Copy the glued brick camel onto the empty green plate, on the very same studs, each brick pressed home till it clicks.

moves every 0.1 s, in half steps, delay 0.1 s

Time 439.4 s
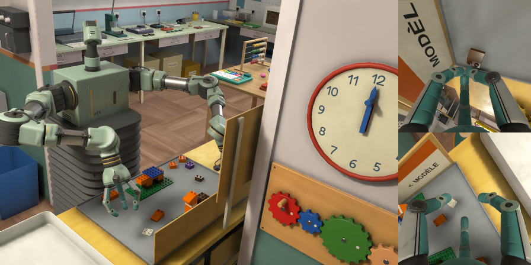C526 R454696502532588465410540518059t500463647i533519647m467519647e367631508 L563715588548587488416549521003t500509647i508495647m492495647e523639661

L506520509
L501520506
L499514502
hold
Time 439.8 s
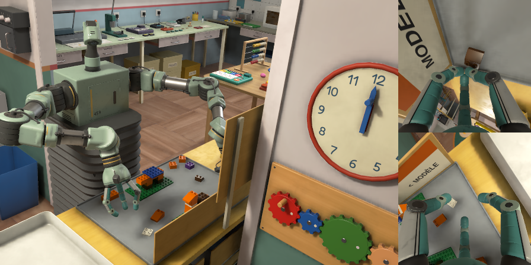C526 R455696502532588465410540518059t500463647i533519647m467519647e367631508 L564718589548587488416549521003t500509647i508495647m492495647e524641661

L496500499
L485498497
L473498494
L458496487t500502500
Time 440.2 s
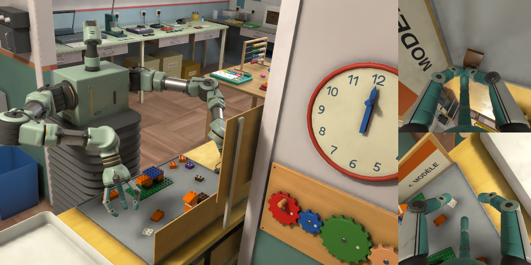C526 R454696502532588465410540518059t500463647i533519647m467519647e367631508 L564719588548587488416549521002t500508646i508495647m492495647e523641661

L449496483
L441498480
L438498481
L438498481t500501501
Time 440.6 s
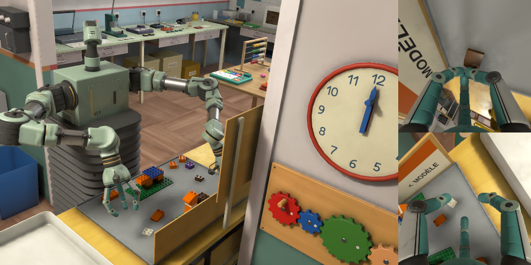C526 R455696502532588465410540518059t500463647i533519647m467519647e367631508 L556719586548587488416549521003t500510646i508495647m492495647e523640658

L440498482
L443498481e492504473
L446498484e492506476
L457498486
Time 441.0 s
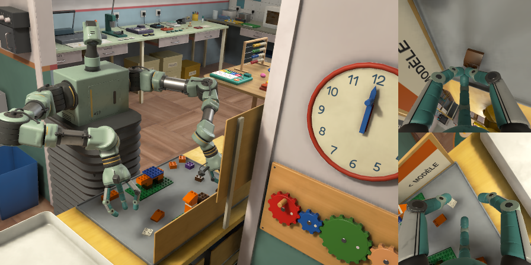C526 R454696502532588465410540518059t500463647i533519647m467519647e367631508 L546719582548587488416549521003t500509646i508495647m492495647e522639654

L468498491
L482494495
L491488499
L496472502
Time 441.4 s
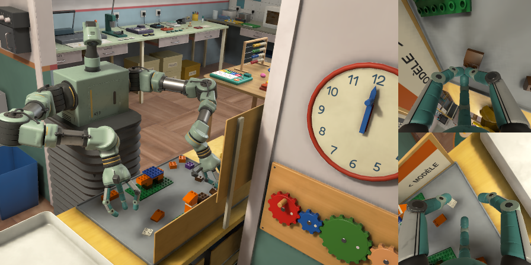C526 R454696502532588465410540518059t500463647i533519647m467519647e367631508 L540719580548587488416549521003t500509647i508495647m492495647e521640652

L499458502
L501462503t500499500
L501476503
hold
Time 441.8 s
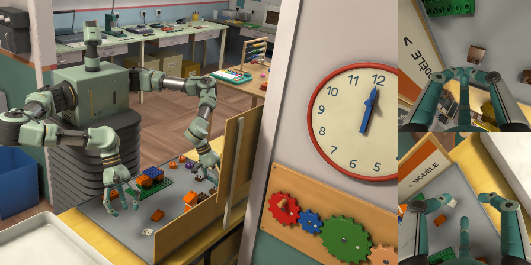C526 R454696502532588465410540518059t500463647i533519647m467519647e367631508 L540714580548587488416549521004t500510647i508495647m492495647e521636652

hold
hold
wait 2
L494496501497492505500t500508500i507496500m493497500
L491494496493480514500t500516500i514492500m486492500
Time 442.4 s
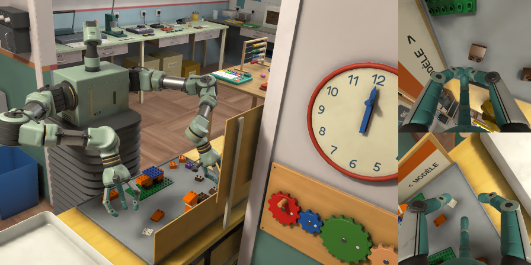C526 R454696502532588465410540518059t500463647i533519647m467519647e367631508 L540713580548587488416549521003t500509647i508495647m492495647e521635652

L487494494489464524500t500523500i520489500m480489500
L487494491486452532500t500519500i518490500m482490500
L485498490485442538500
L484500492487436542500
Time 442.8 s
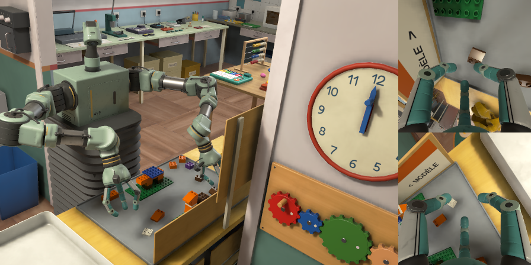C526 R454696502532588465410540518059t500463647i533519647m467519647e367631508 L538713579538592491407538500049t500533647i528484647m472484647e521638651

L486506493489432543500
L488508492491430542500m499499500
L492514494496434538500
L495514497500440533500
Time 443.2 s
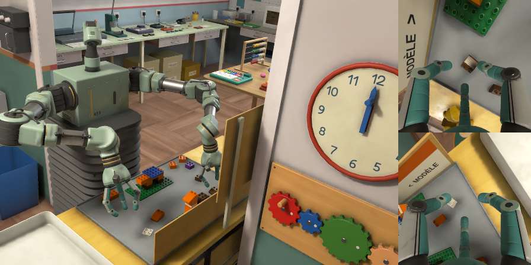C526 R454696502532588465410540518059t500463647i533519647m467519647e367631508 L535714577516599496409514462056t500536647i531482647m469482647e520642648

L496516499503452528500
L497512501501464520500
L499508502502478511500
hold
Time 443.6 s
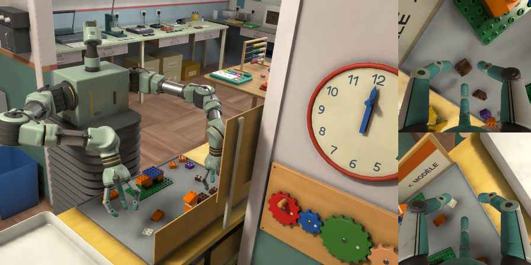C526 R454696502532588465410540518059t500463647i533519647m467519647e367631508 L534717576502600500420501439056t500536647i531482647m469482647e518645645

hold
hold
L498510503
L497522505
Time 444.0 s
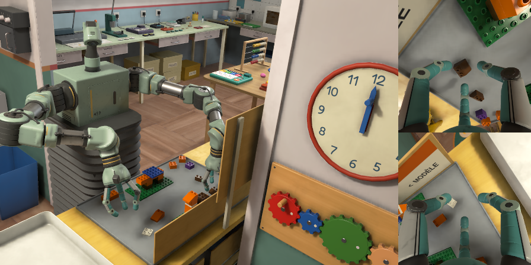C526 R454696502532588465410540518059t500463647i533519647m467519647e367631508 L534718576500600500423500436056t500536647i531482647m469482647e518646644

L497528505
L499524504
hold
hold
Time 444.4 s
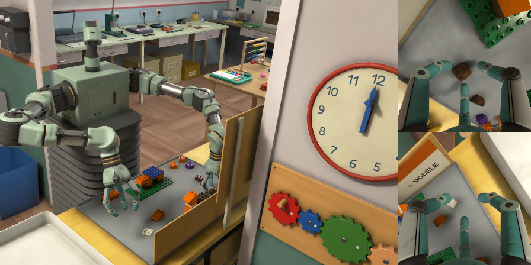C526 R454696502532588465410540518059t500463647i533519647m467519647e367631508 L534722576500600500423500436056t500536647i531482647m469482647e518649644

L498500503
hold
hold
hold
Lt500487502i491505502m508505502
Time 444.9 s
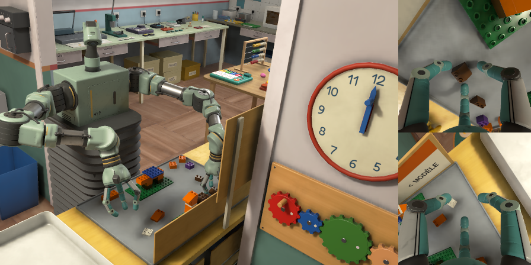C526 R454696502532588465410540518059t500463647i533519647m467519647e367631508 L534723576500600500423500436056t500536647i531482647m469482647e518649644

Li492504502m508504502
Lt500485501i492505502m508504502
Lt500485498i489506499m510506500
Li488507498m511507499
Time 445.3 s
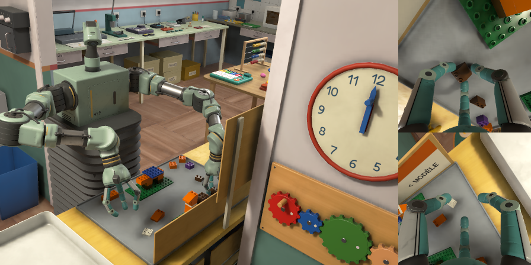C526 R454696502532588465410540518059t500463647i533519647m467519647e367631508 L534723577500600500423500436031t500518649i522487649m477487649e518649644

Li487507497m512507498
Li486506496m515506496
Lt500498499i486504496
Lt500497498i486503496m514504496
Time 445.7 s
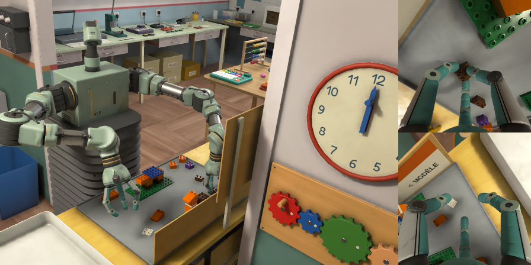C526 R454696502532588465410540518059t500463647i533519647m467519647e367631508 L534722577500600500423501436024t500513648i521491650m478490650e518649644

Lt500496497
Lt500495497
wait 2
L498478503
L493456503
L479424503499496502500
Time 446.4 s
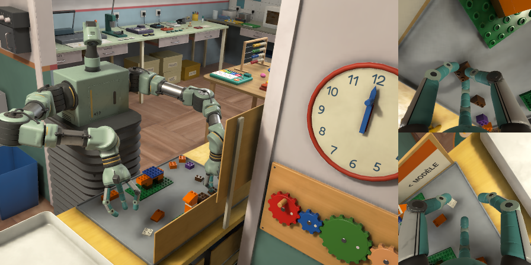C526 R455696502532588465410540518059t500463647i533519647m467519647e367631508 L534720577500600500423501436021t500509645i521491650m478491651e518647645

L456406505499494502500
L422406509499492502500e507452519
L391420512499490502500e506466516
L369442514499488502500
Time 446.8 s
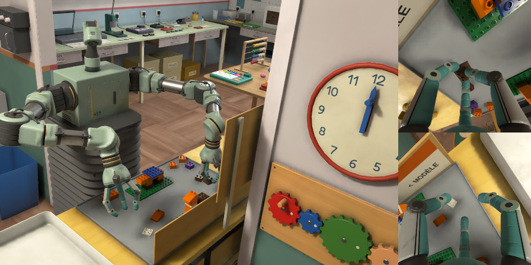C526 R454696502532588465410540518059t500463647i533519647m467519647e367631508 L526707577500600500425500434021t500509645i521491650m478491651e519640647

L358458512499488502500
L355470512499486502500
L353474513499486502500
L351476515499486502500
